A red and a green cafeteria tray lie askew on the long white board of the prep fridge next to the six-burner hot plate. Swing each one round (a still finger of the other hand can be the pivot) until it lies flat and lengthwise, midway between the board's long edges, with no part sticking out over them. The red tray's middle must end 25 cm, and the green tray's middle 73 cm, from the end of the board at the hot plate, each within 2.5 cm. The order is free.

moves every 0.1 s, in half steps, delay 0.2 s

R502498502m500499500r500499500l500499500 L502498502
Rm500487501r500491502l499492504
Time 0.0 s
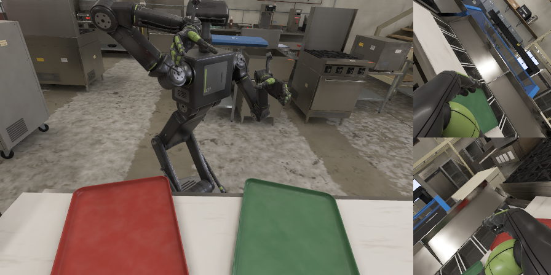C531 R495536422558528424421501439096t515488623i521606624m504606625r487607622l472604602e414519475 L566576462447503415415494552096t515512623i521394624m504394625r487393622l472396602e585639552

Rm500487501r499487503l496489506
Rm499489501r496486502l497488505
Rm499487499r496486501l497488504
Rm500487499r498486500l498488503
Rm501487498r501487500l499488502
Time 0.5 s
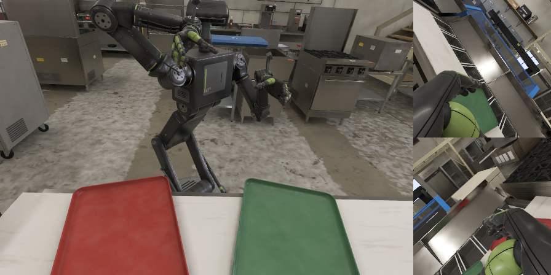C531 R495536422558528424421501439096t515488623i521606624m503592626r485592624l469591608e414519475 L567576462447503415415494552096t515512623i521394624m504394625r487393622l472396602e585639552

Rm501487498r502487499l500488502
Rm501488497r502487498l501488501
Rm501488496r501487497l503489500
Rm500488496r501488497l504489499
Rm500489495r502488496l504490499
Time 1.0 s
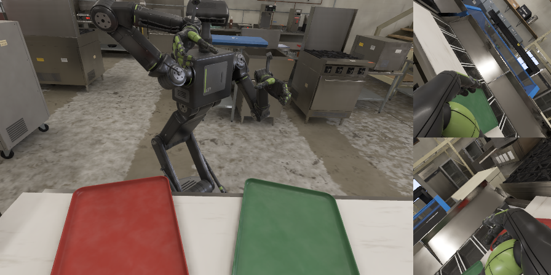C531 R495536422558528424421501439085t515488623i521606624m504570623r486570623l467572612e414519475 L567576462447503415415494552096t515512623i521394624m504394625r487393622l472396602e585639552

Rm500489494r502488495l504490498
Rm500490494r502489495l504490497
Rm500490493r501489494l504490497
Rm500491493r501490494l504490496
R502496504m501491493r501490493l504491496
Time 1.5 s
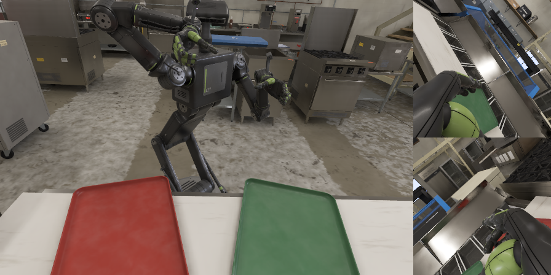C531 R495536422558528424421501439076t515488623i521606624m505553614r488551616l474555609e414519475 L567576462447503415415494552096t515512623i521394624m504394625r487393622l472396602e585639552

Rm501492492r502491493l504491495
R502496504m502492492r501491492l504491495
Rm500493492r501492492l503492494
Rm500493491r501492491l503492494
Rm499494491r501493491l503492493
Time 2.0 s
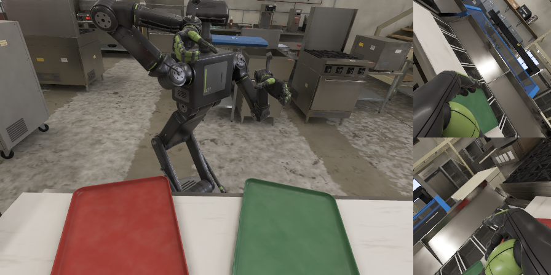C531 R495536422558528424421501439069t515488623i521606624m506539601r490535604l479540602e414518475 L567576462447503415415494552096t515512623i521394624m504394625r487393622l472396602e585639552

R502500500502500498500m500495491r501493491l504494494
R506508498508498494500m500495491r501494491l504496495
R510518497517496489500m500496491r501496492l503498496e496506492
R514526495525494483500m500498492r500498494l503500497e494508492
R520534495533494476500m500500494r500499495l503500497e493512486
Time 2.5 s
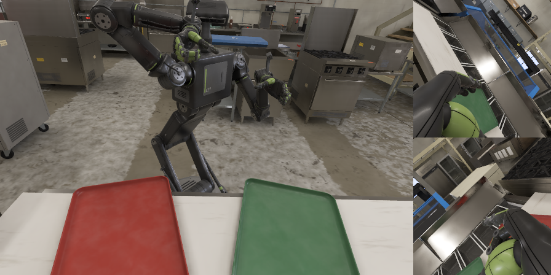C531 R496537422560530426421506439065t515488623i521606624m506529587r492524591l482529592e414519474 L567576462447503415415494552096t515512623i521394624m504394625r487393622l472396602e585639552

R526540497542492468500m500501496r500499495l503500497e491516479
R532544502548492461500m500501496r500500495l503500497e489520477
R540542506557492453500m500501496r500500496l502500497e489522473
R547536511563494447500m500502496r500500496l502500497e490526469 L500500502
R551526513569496440500m500502497r500500496l502500497e488530467
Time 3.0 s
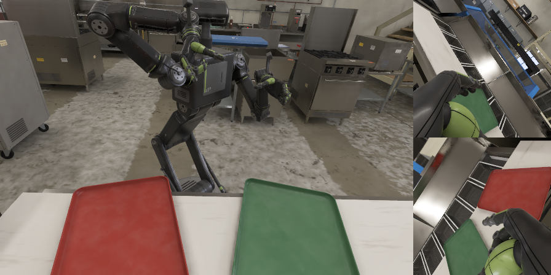C531 R503549421574534442434550445065t515488623i521606624m506529578r492523583l482527586e413522470 L567576462447503415415494552096t515512623i521394624m504394625r487393622l472396602e585639552

R555512515576500432500m500502497r499501496l503500497e488536465
R559492513582504426500m500502497r499501496l503501497e488538463
R558474503589508421500m500502497r499501496l503501497e490542459
R551456489593514417500m500502497r500501496l502501497e490546457
R542442468599520415500m500502497r500501496l502500496e492550458
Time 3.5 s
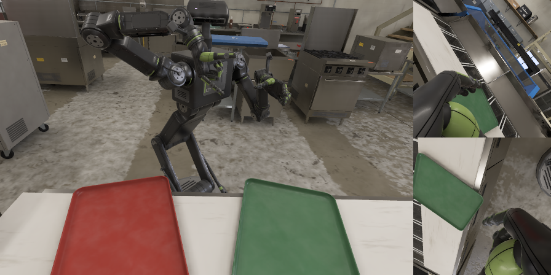C531 R519552425591514460485599501067t515488623i521606624m506533572r492524577l482527581e410530461 L566576462447503415415494552096t515512623i521394624m504394625r487393622l472396602e585640552

R529432442603526414500m500502497r500501497l502500496e494552458
R511434410605532414500m500502497r499502497l502500496e496554460
R492444383609538416500m500503498r499502497l502501496e498556460
R474466358611542418500m500503498r499502497l502501496e500562460
R459494341610546422500m500503498r499502497l502501496e504558462
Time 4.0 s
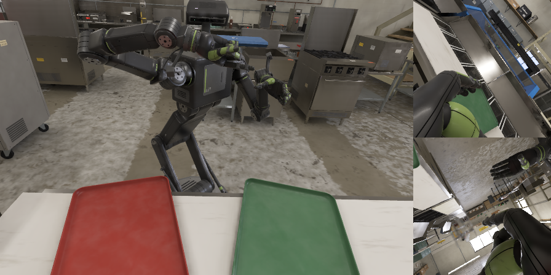C531 R526536408577491437561539570068t515488623i521606624m506536567r492527571l482527575e408542451 L566576462447503415415494552096t515512623i521394624m504394625r487393622l472396602e585639552

R445530331610548428500m500502498r499502497l502501496e506556466
R435568334610550432500r500502497l502501496e508556468
R428604346608552438500r500502497l502501496
R427634366603554446500r499502498l501501496
R432654392599554451500r499502498
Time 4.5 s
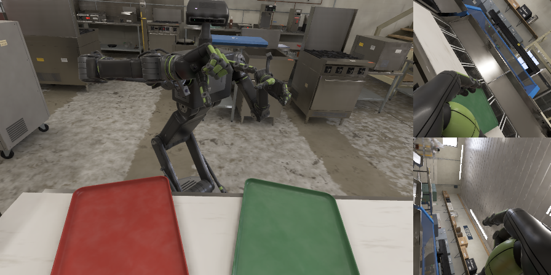C531 R510549359545536418569428506070t515488623i521606624m506540564r492530565l482528569e410559440 L567576462447503415415494552096t515512623i521394624m504394625r487393622l472396602e585639552

R436666420594552459500r499503498l501501497
R443672447588550465500r500503498l501501497
R451670473582546472500r500503498l501502497
R458658496575542478500r499503498l501502497
R465642512567538484500r499503498l501502497
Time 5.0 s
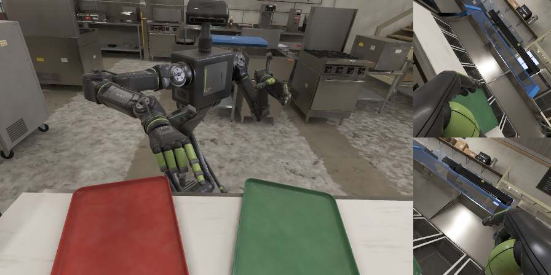C531 R494591341535578448527439426070t515488623i521606624m506540564r491534562l481530565e413569435 L567576462447503415415494552096t515512623i521394624m504394625r487393622l472396602e585639552

R475622523559534487500r499502498l501502497
R480602527549528491500l500502497e511528491
R486580527540522492500l500502497e511520491
R491558526530516496500l500502497
R493540522522512497500l500502497
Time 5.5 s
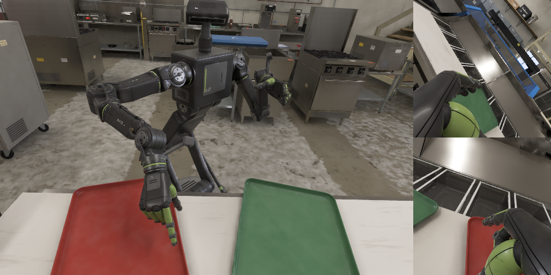C531 R487626346536592486493488401070t515488623i521606624m506540564r490537559l481533560e416579432 L567576462447503415415494552096t515512623i521394624m504394625r487393622l472396602e585639552

R495520514512506499500l500502497
R498506506504502500500l500502498
Rl500502498
Rl500502498
hold
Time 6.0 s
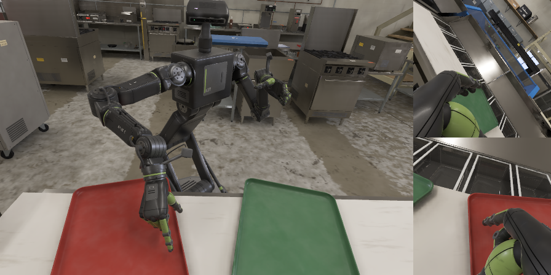C531 R486635349538593497485502401070t515488623i521606624m506540564r490537558l479536556e417581431 L567576462447503415415494552096t515512623i521394624m504394625r487393622l472396602e585639552

hold
hold
R500494504
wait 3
R504504506
R508514506
R508524506500496500500
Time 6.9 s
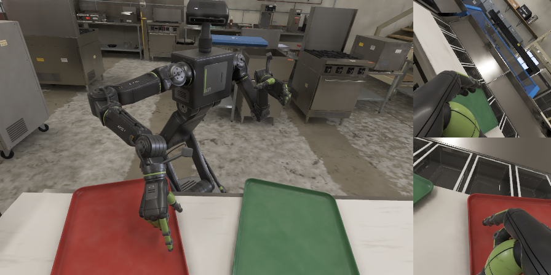C531 R485634349537593496486502401070t515488623i521606624m506540564r490537558l479538555e417581431 L567576462447503415415494552096t515512623i521394624m504394625r487393622l472396602e585639552

R502526504500490500500
R500518502500478502500
R496506502500468500500
R479498515500462500500
R456496532498460500500
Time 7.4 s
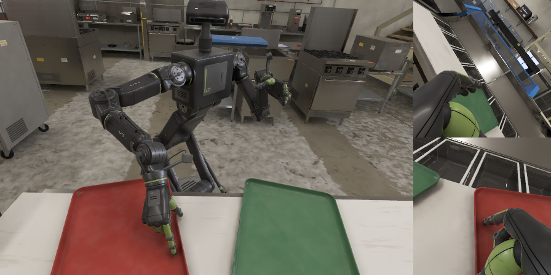C531 R487640350537593500494502400070t515488623i521606624m506540564r490537558l479538555e418583431 L567576462447503415415494552096t515512623i521394624m504394625r487393622l472396602e585639552

R444494541498460500500
R438494543498462500500e475442525
R436494542500462500500e476460527
R434494542500460500500e481470523
R436496543500460500500e483482521
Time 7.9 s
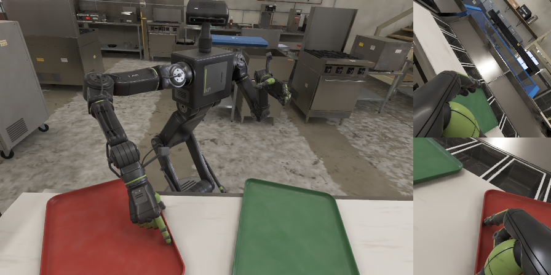C531 R474641359534593514532502405070t517488623i520606624m506540564r490537558l479538555e411568437 L566576462447503415415494552096t515512623i521394624m504394625r487393622l472396602e585639552

R436496541500460500500
R438496541500458500500
R438494539500458500500
R438496537500458500500
R440498533500460500500
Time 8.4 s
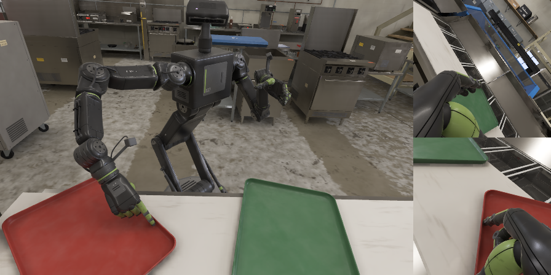C531 R456640370527593525564502423070t517488623i520606624m506540564r490537558l479538555e407565442 L566576462447503415415494552096t515512623i521394624m504394625r487393622l472396602e585640552

R442498531500460500500
R442498529500460500500
R445498525500460500500
R447498523500460502500
R455500520500464502500
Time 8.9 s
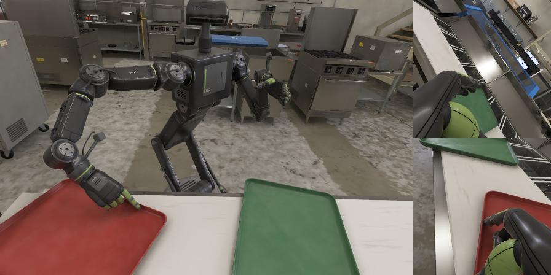C531 R440640378518593533585502448070t517488623i520606624m506540564r490537558l479538555e407567441 L566576462447503415415494552096t515512623i521394624m504394625r487393622l472396602e585640552

R463500514500470500500
R473498511502476500500
R481498509502482502500
R490498505500496502500
R496496504500510500500
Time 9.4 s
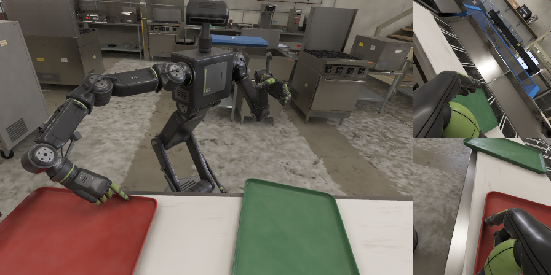C531 R428640381508593537597502475071t518488623i520607624m506540564r490537558l479538555e411573436 L566576462447503415415494552096t515512623i521394624m504394625r487393622l472396602e585640552

R498496504500512500500
R500498504
hold
hold
hold
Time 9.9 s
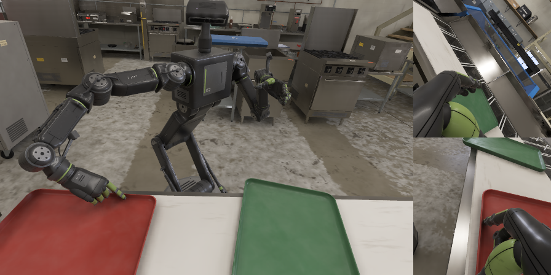C531 R427640382509593537596502472070t515488623i521606624m506540564r490537558l479538555e410572437 L566576462447503415415494552096t515512623i521394624m504394625r487393622l472396602e585640552

hold
R502496502500494500500
R502498502500488500500
R500500504500486500500
R498500506500486500500
R500500508500488500500
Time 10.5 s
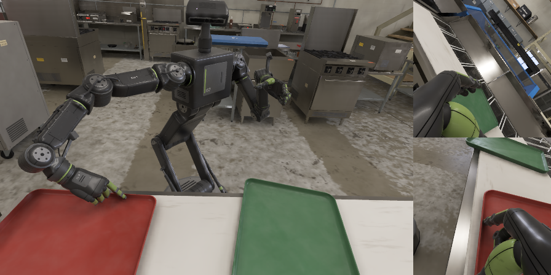C531 R427640382507593537597502476070t516488623i521606624m506540564r490537558l479538555e411574436 L566576462447503415415494552096t515512623i521394624m504394625r487393622l472396602e585640552

R500498508
R500498504500504500500
R500498504500512500500
R500496504500510500500
hold
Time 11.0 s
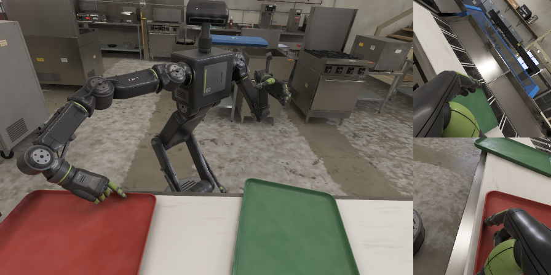C531 R426640382506593537598502481071t518488623i520607624m506540564r490537558l479538555e412575435 L566576462447503415415494552096t515512623i521394624m504394625r487393622l472396602e585640552

hold
hold
R502488502500506500500
R502478502500510500500
R508464504496504500500
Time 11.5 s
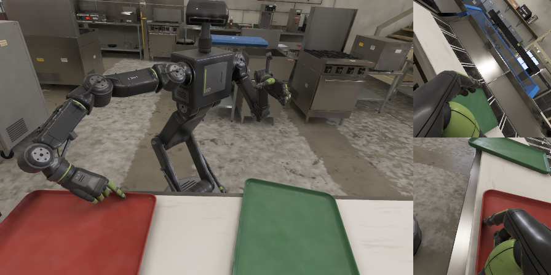C531 R426640382507593537597502476070t515488623i521606624m506540564r490537558l479538555e411573436 L566576462447503415415494552096t515512623i521394624m504394625r487393622l472396602e585640552

R522452505494494496500
R556450505489474489500
R588458505483458485500
R606468506479450483500
R610478506479448481500
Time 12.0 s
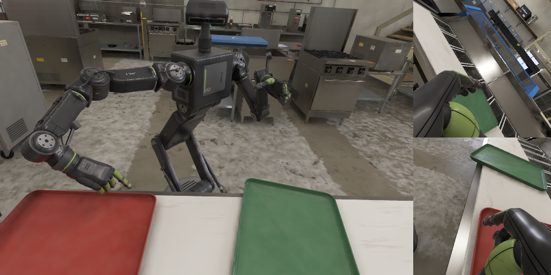C531 R435630383509594532599495486070t515488623i521606624m506540564r490537558l479538555e408569440 L566576462447503415415494552096t515512623i521394624m504394625r487393622l472396602e585640552

R612482506481448481500
R614486506481450481500
R614492506479450481500
R614494506479450481500
R614496506479450481500
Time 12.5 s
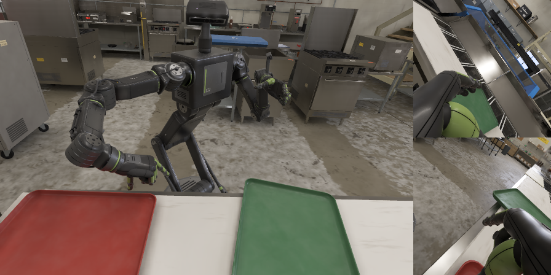C531 R465625383514597518591481535070t515488623i521606624m506540564r490537558l479538555e415576433 L566576462447503415415494552096t515512623i521394624m504394625r487393622l472396602e585640552

R614500506479448483500
R614504506479448483500
R614504506479450481500
R612508506479450481500
R610512506479450481500e606512474
